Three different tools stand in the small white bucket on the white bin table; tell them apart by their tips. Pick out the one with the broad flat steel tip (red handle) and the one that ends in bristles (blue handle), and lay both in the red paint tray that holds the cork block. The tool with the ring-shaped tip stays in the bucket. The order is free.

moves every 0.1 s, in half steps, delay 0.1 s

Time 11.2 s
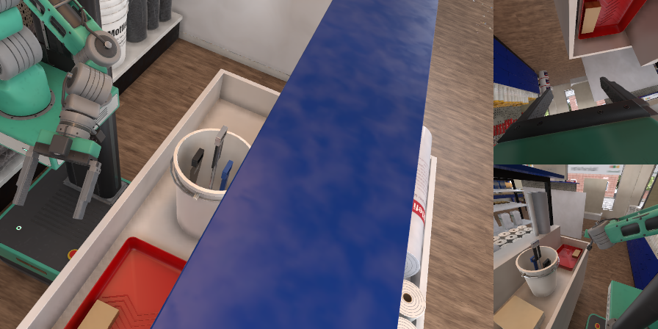C549 R437681356486550414598495481110e393600462

hold
R506498506502502494500
R517496515503504486494
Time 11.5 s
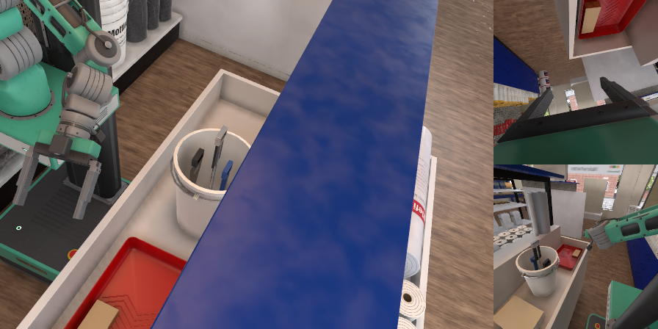C549 R437681356486550414598495481110e393600462

R528492526506508476500
R538490533510510469496
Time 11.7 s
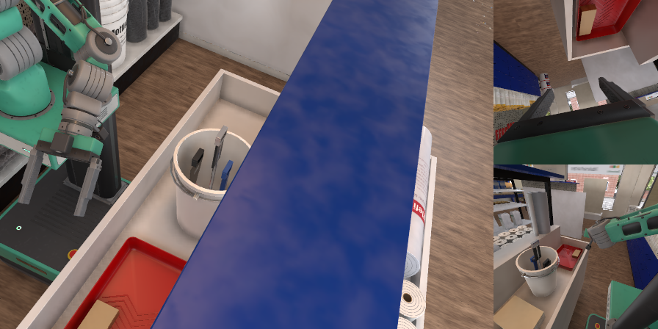C549 R439681358487552415597489479104e392600462

R543488537513512465500
R545488540513514463496
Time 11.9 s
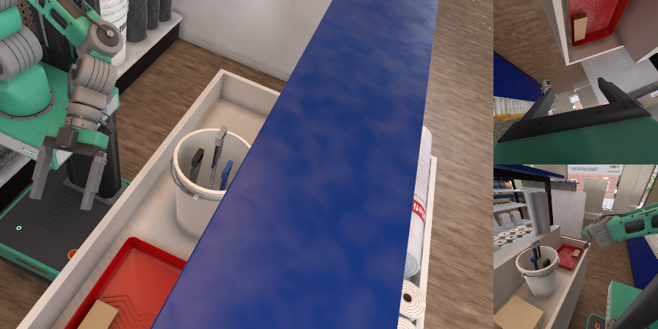C549 R442680361490556418595480475100e390599463

R545490540513516465500
R545490540515516465497
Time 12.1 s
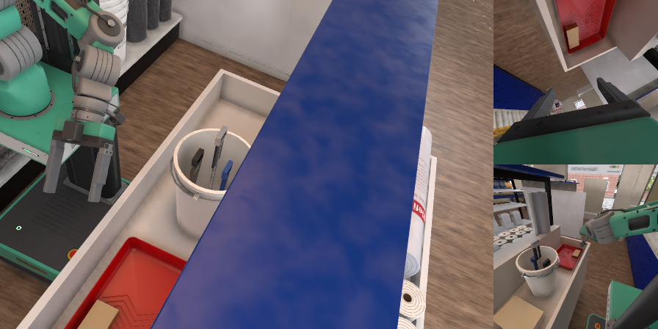C549 R447678365493560420590469469096e389599464

R545490540515516465500
R545492540515516465496
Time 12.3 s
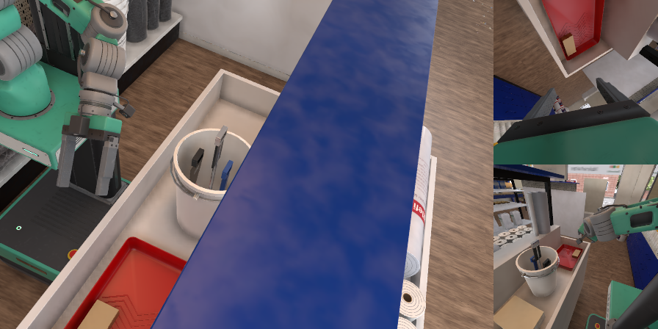C549 R451677369496565424584461463093e388599465

R545492540515516465500
R545492540517518465497
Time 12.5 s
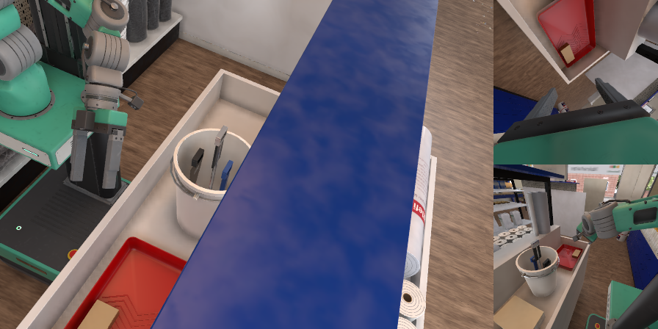C549 R455677373500568427577453456089e387599466

R543494539517518467500
R545494540517518467497
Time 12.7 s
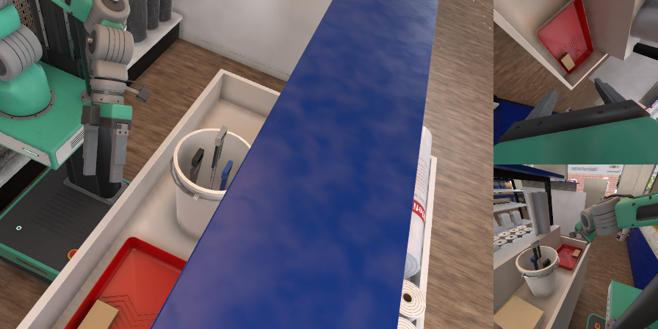C549 R459676376503571430570449451086e386598466

R545496540516518469500
R545494540519520467500
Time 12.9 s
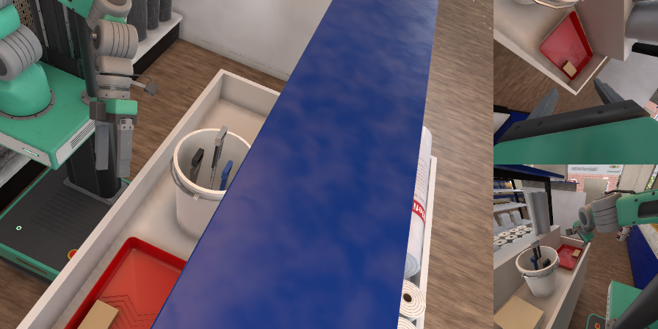C549 R464675381507575434559443442083e386598466

R545496540520520469500
R545496540520520469495
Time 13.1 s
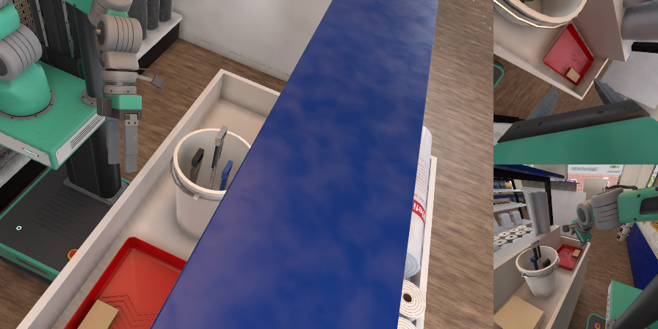C549 R467675384510577437551442437083e385598466

R545498540520520469500
R545500540520520469500
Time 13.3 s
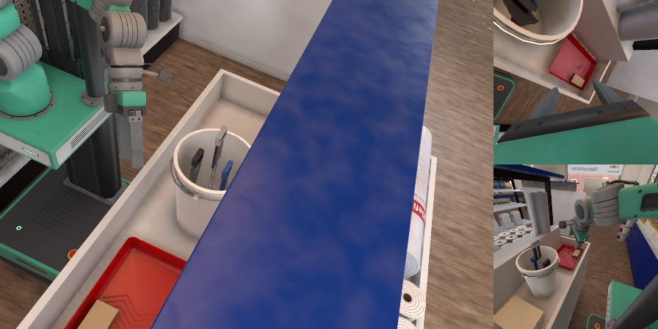C549 R473675389515581443538442428078e385598466

R545498540520522471500
R545498542522522472496
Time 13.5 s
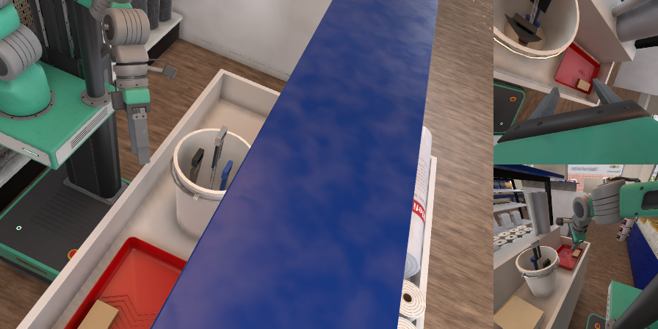C549 R477675392519583447526444422078e385598467

R545500542522522474500
R543502539522522474500
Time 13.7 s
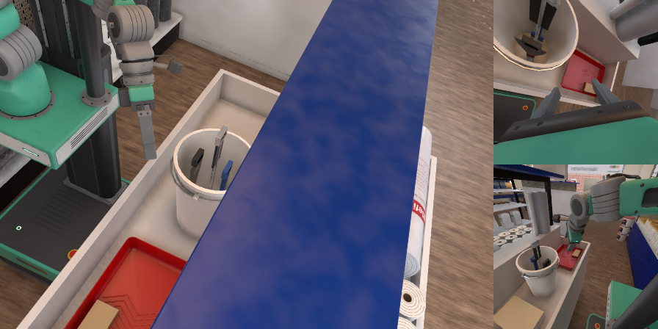C549 R481674396522584451515448416074e386598466

R543502539524522474500
R545502540524522474496
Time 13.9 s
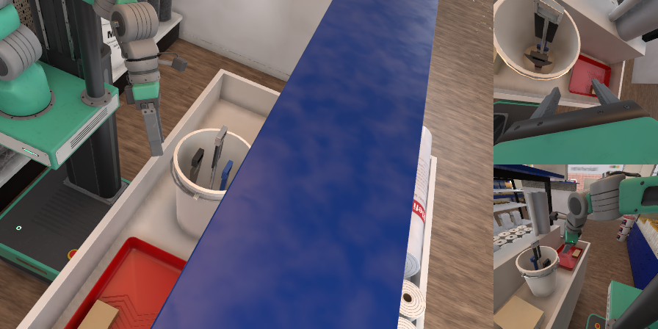C549 R486675400526586455504453412074e386598466

R545502540526522474500
R545504540526522476500
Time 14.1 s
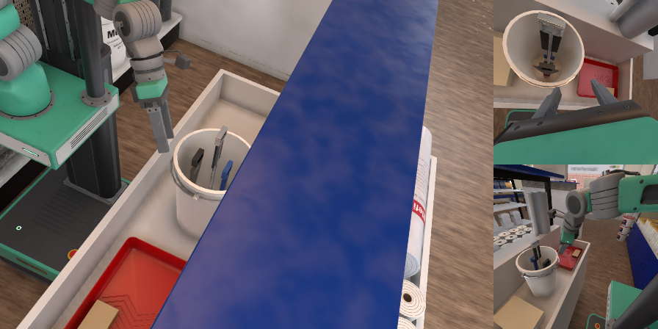C549 R490675404530587460493460408070e386598466

R545504540526522476500
R545504542526522478497
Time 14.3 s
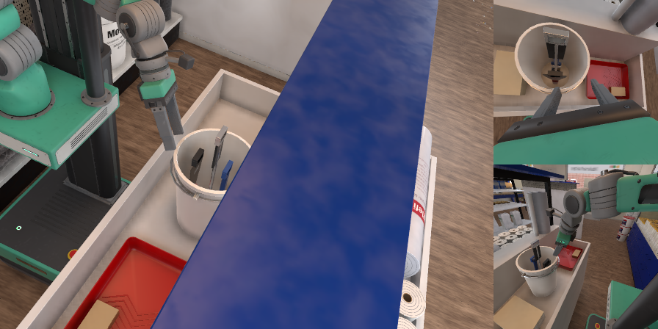C549 R494675408534587465483469406070e387599466

R545504542526522478500
R545504540528522478500
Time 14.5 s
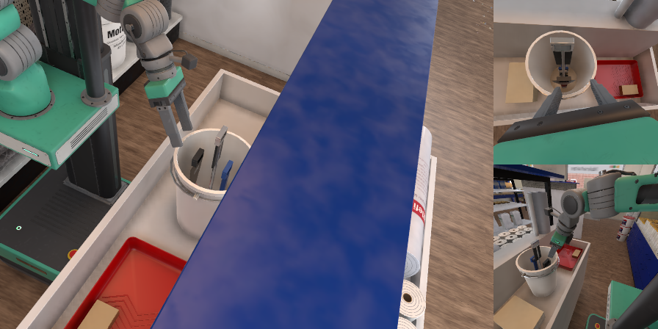C549 R499676412538588470474479406067e388599466

R541504535526520480500
R534504529523516484500
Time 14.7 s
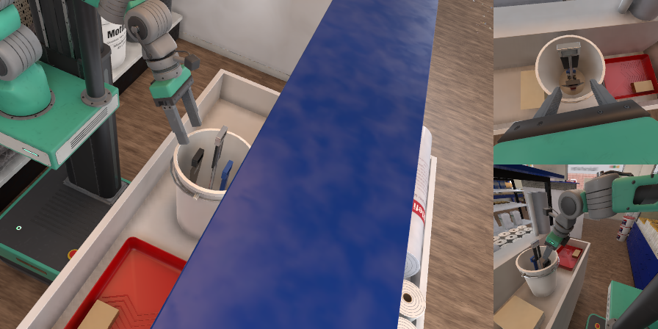C549 R503676416542587475466490407067e389599465

R523504520515510489500
R509502509
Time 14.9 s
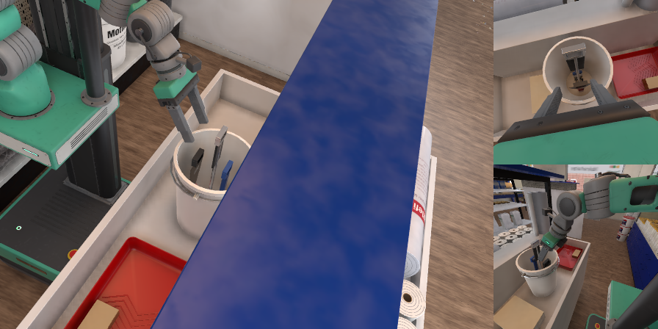C549 R506677418544587478461496408067e390599465

hold
hold
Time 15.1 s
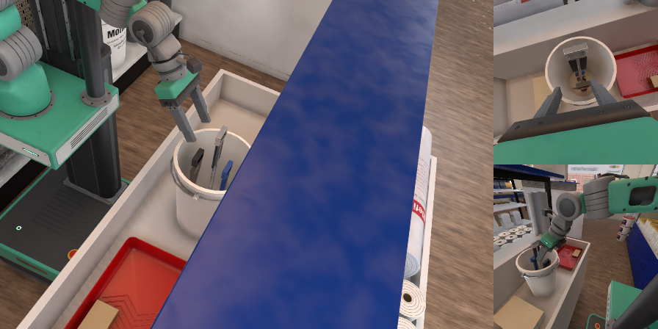C549 R507677419546587480460500409067e390599465

R500500500
R500504498
R501520490
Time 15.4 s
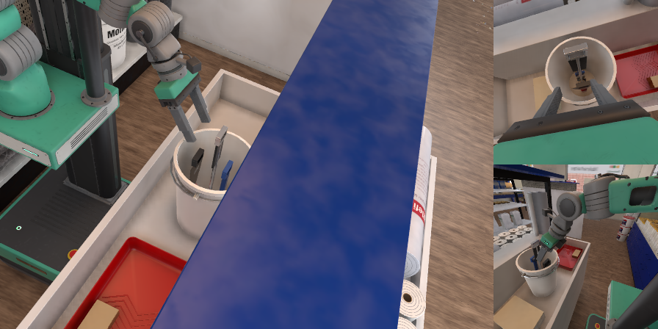C549 R507677419546587480460500408067e390599465

R501540482
R502556476
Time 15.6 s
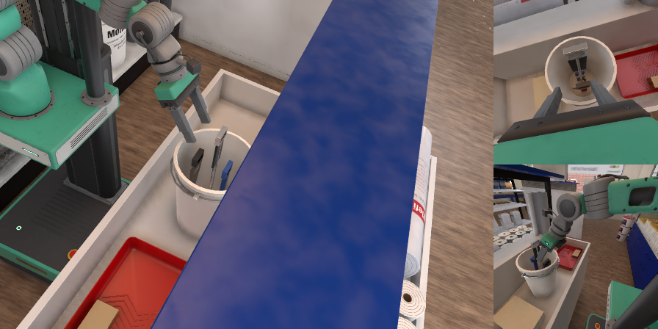C549 R507677419546587480460500408067e391599464

R502560476
R504558478
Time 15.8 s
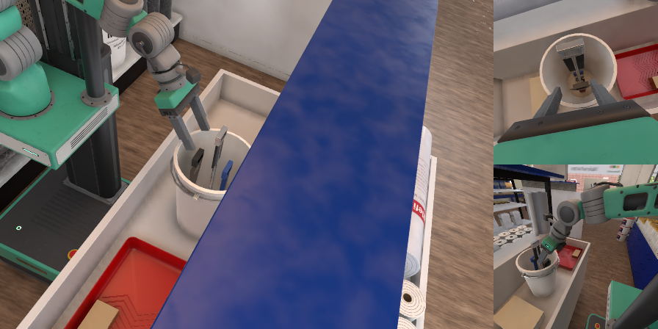C549 R507683417546587480460500408067e392600463

R505550484
R507542492
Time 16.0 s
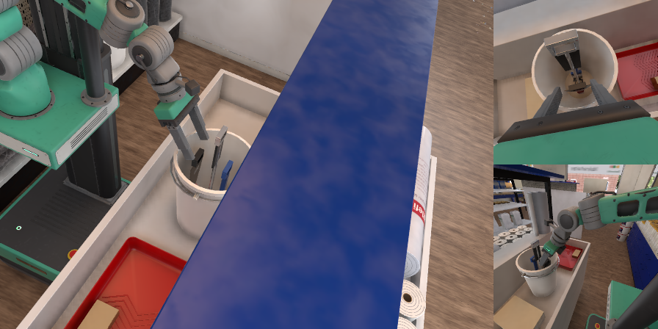C549 R507689414545587480460500408067e395601462

R504534496
R502518498
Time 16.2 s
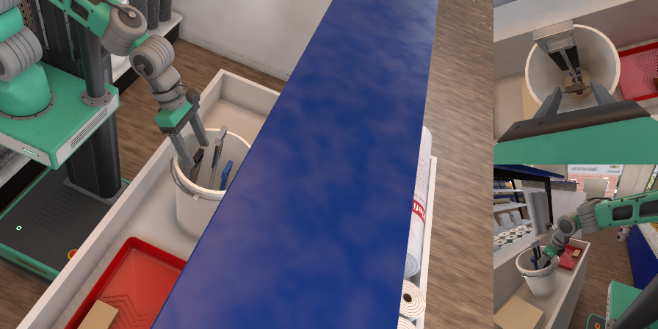C549 R508693413545587480460500408067e397601461

hold
hold
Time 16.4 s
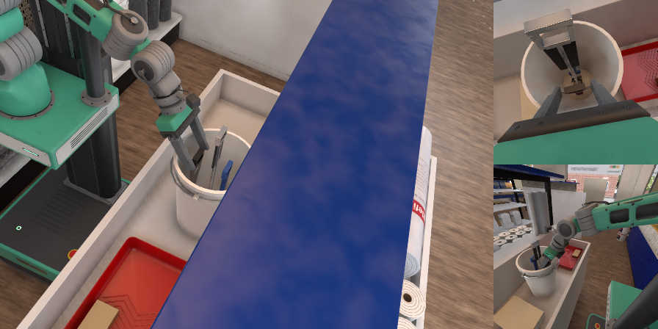C549 R509696413546587480460500408067e398602461

R500498500502498500460
R500500500502498500460
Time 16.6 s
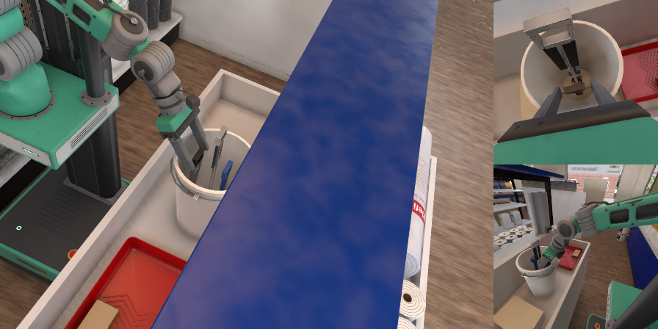C549 R508696413546587480460500408067e398602461

R500500500500500500460
hold
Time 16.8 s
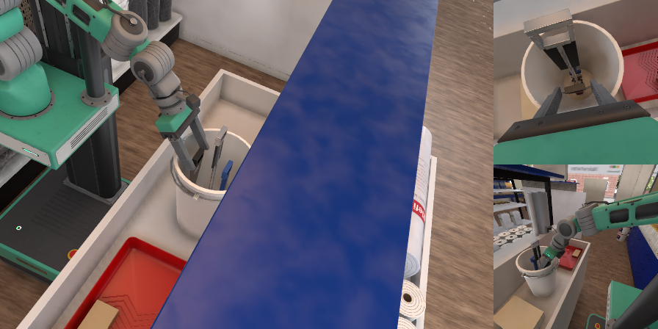C549 R509696413546587481461500408067e398602461

R500498500500500500460
R500500500500500500460
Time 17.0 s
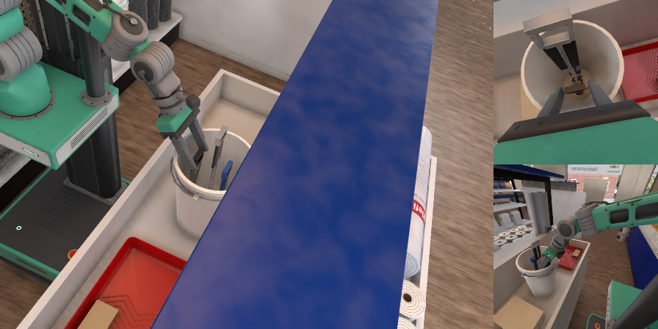C549 R509696413546587480460500408053e398602461

R500500500500500500460
R500500500500500500490
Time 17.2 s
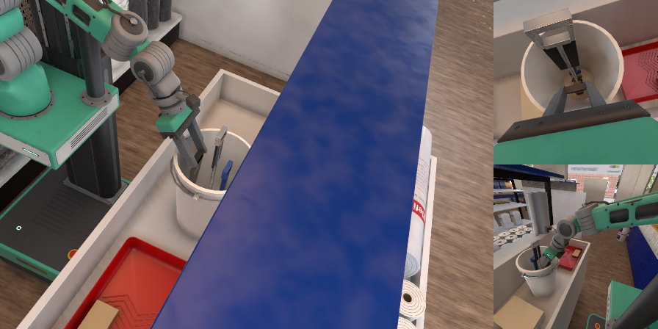C549 R509696413546587481460500408044e398602461

R500500500500500500490
R498500500500500500490
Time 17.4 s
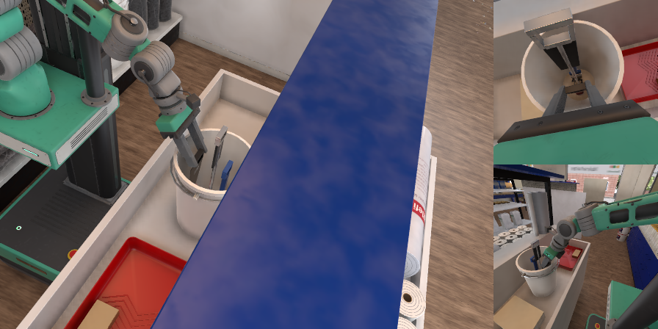C549 R509696413546587480460500408044e398602461

hold
hold
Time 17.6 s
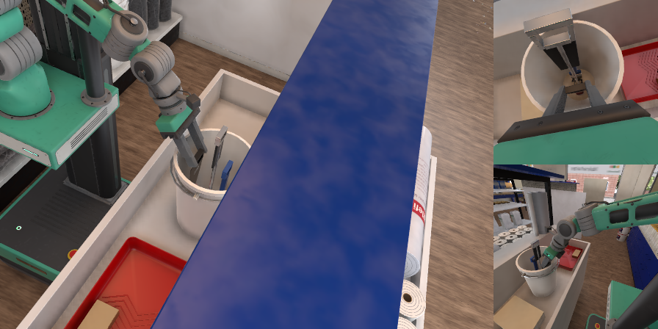C549 R509696413546587480460500408044e398602461

hold
hold
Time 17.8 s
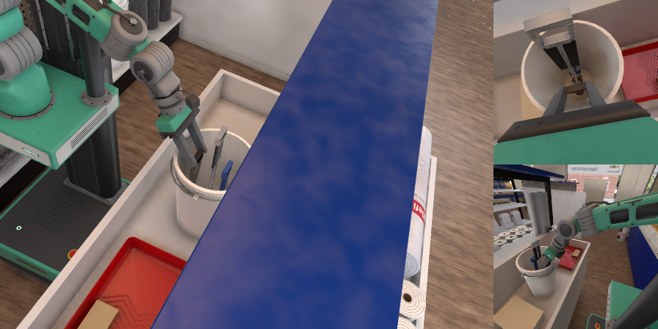C549 R508696413546587480460500408044e398602461

R500500500
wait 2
R500476500
R500450498
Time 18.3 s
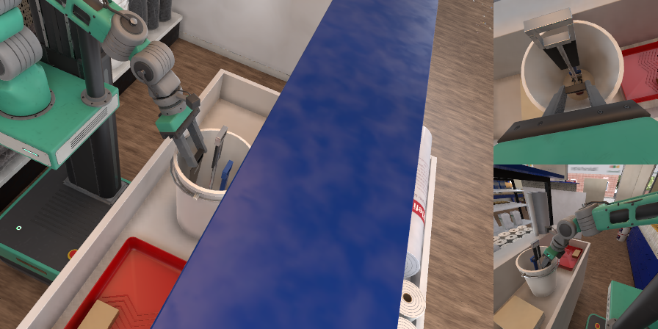C549 R508696413546587480460500408044e398602461

R502410498
R500390500
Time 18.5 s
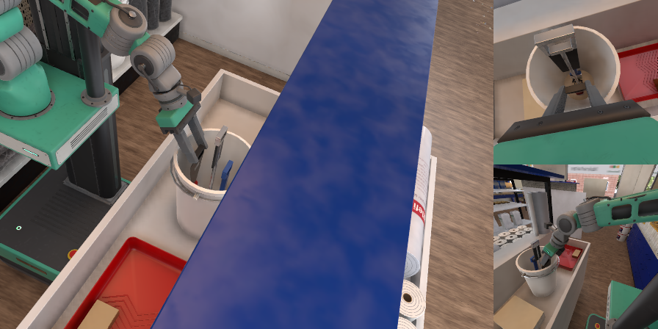C549 R508690413545587480460500408044e397601461

R500374500
R498376498
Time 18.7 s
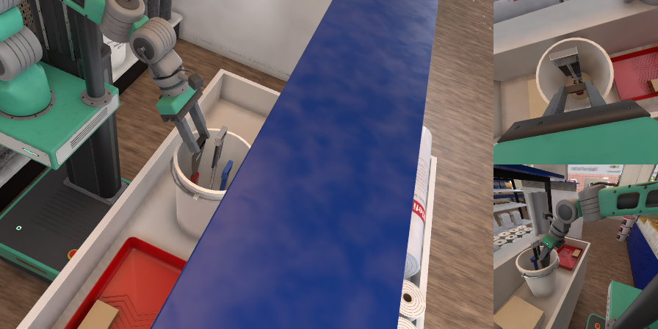C549 R508679413545587480460500408044e394600462

R498376496498498498500
R496374494
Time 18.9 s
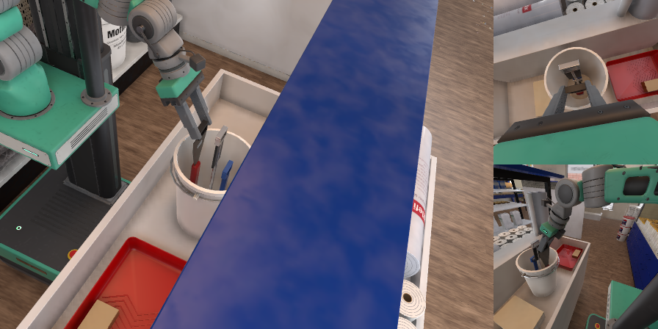C549 R508667413545587480460500408044e392599463

R495374492496496500500
R493378489496496500500
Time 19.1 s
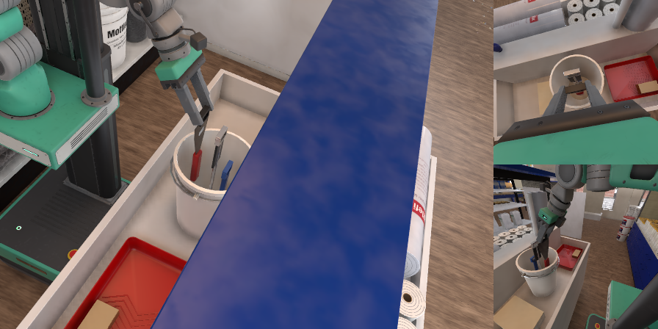C549 R508655412546587480461500408044e391599463

R491378487494492502500
R485384481492490501500
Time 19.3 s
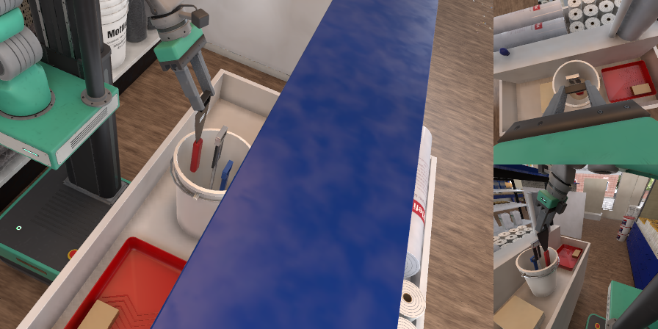C549 R507643411546586480463498407044e391598463

R475400460486484505500
R463424439479478510500
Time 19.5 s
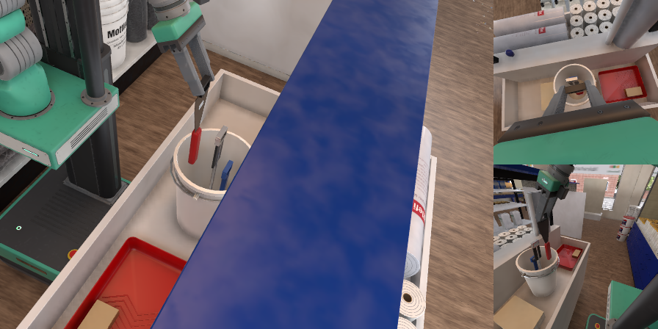C549 R505632409546586479467495406044e393598462

R451460426475474516500
R450486422473474518500
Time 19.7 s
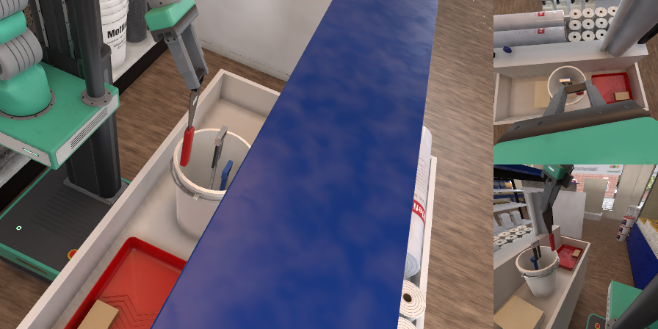C549 R501625403544587476475487404044e394598461

R448508420472474520500
R450518420474474520500
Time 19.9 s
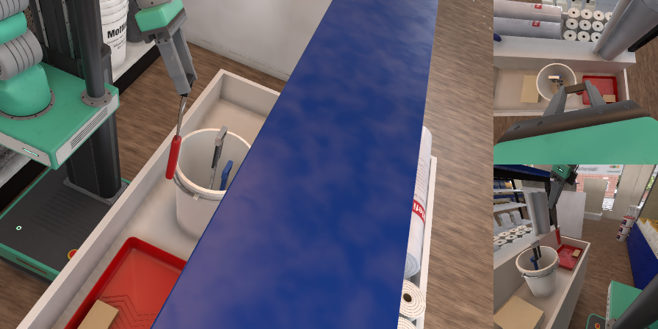C549 R497625395541587472485477404044e395598460

R450530422474474522500
R453538426476472522500
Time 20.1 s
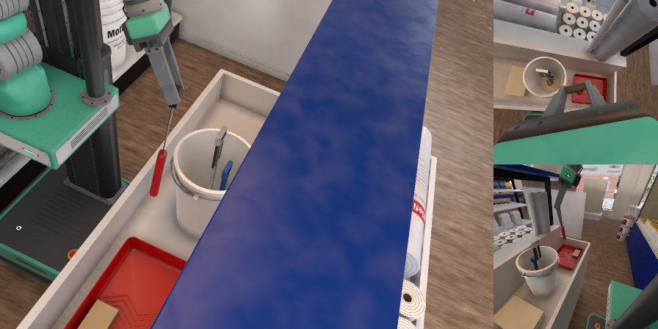C549 R492626388538587469495468405044e394598460

R457544433478472524500
R463546439480472525500
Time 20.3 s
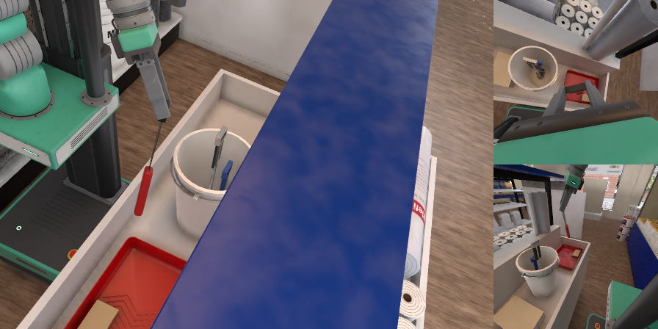C549 R488630381535587465507461408044e394598459

R468552445480470525500
R472556452482470525500
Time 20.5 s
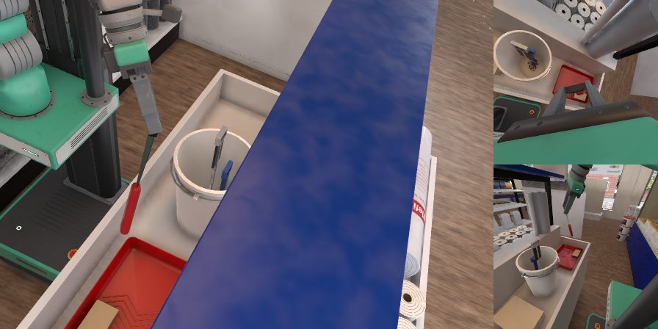C549 R485633376533587464516457411044e395599458

R473558458484470527500
R477560462486470527500
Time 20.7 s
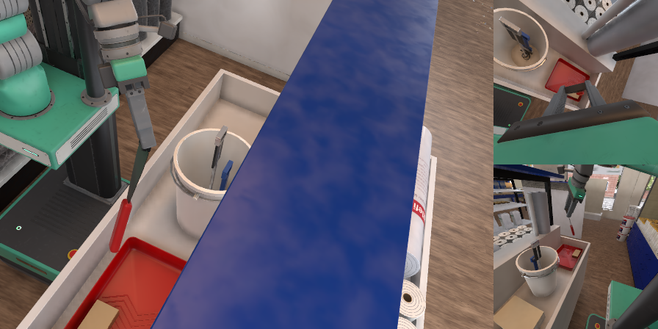C549 R482640371529587461532453418044e395599458

R480560466486470527500
R480562468488470527500
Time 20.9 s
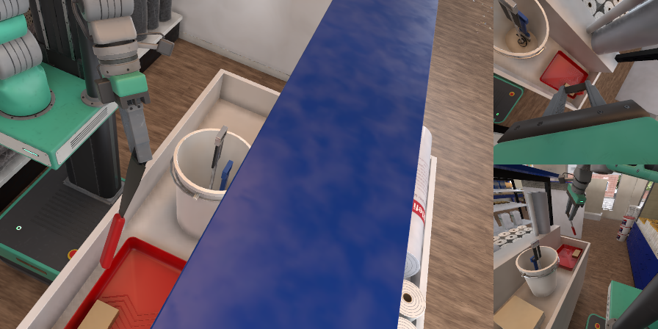C549 R480646367525588460544453424044e396599456

R484562473488468527500
R486568475490468527500
